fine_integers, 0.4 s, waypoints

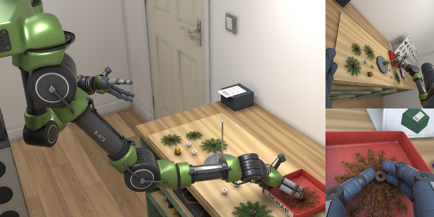R 783 -379 39, 74 -41 -54, -26 -91 34, 12, tips 0 -15 145, 12 12 145, -12 16 147. L 448 288 222, 81 -54 -22, -19 -61 77, 126, tips 0 75 145, 12 -74 147, -12 -74 147. Base. Camera -57 -1266 1005, 34 81 -48, 91 -41 -6
78310,-37944,3876,24313,-1156,11987,1201,0,-1508,14493,1152,1179,14546,-1151,1628,14726,44765,28778,22247,19273,3238,11431,12610,0,7517,14544,1152,-7409,14653,-1152,-7408,14653,0,0,0

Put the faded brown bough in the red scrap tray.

78308,-37959,4113,24311,-1155,11981,2985,0,-2403,14590,1152,2207,14645,-1151,2399,14716,44776,28762,22242,19265,3244,11427,12610,0,7519,14542,1152,-7410,14652,-1151,-7410,14652,9,3,-1
